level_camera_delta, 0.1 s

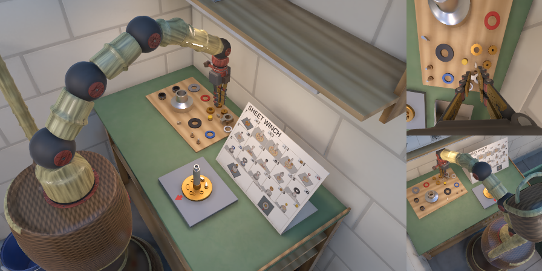R 72 987 1170, 0 100 -1, 70 0 72, 17. Base. Camera 1104, 0 72 69, 100 0 0

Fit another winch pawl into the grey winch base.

R502537508501499499500
